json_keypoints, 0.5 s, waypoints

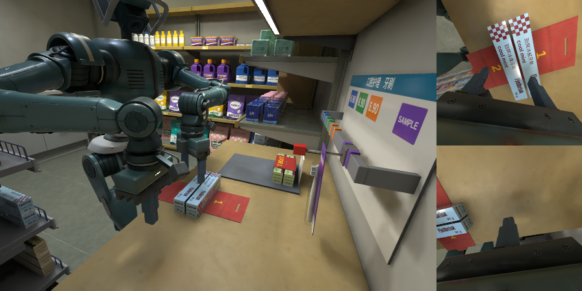R 456 -345 89, -1 1 -100, 13 -99 -1, 0. L 415 -134 82, 1 0 -100, 91 -41 1, 79. Base. Camera 720 -580 372, -42 84 -34, 89 46 4
{"right": {"points": [456.7, -346.2, 209.4, 454.7, -335.1, 89.5, 457.3, -354.9, 89.3]}, "left": {"points": [413.8, -133.1, 202.4, 459.9, -153.9, 82.8, 369.1, -113.4, 82.1]}, "base": [0.0, 0.0, 0.000]}

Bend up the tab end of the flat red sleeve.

{"right": {"points": [456.6, -345.8, 209.3, 454.5, -333.3, 89.4, 457.4, -356.0, 89.2]}, "left": {"points": [382.6, -129.8, 203.6, 387.1, -147.6, 83.9, 382.2, -115.6, 83.3]}, "base": [0.0, 0.1, 0.000]}
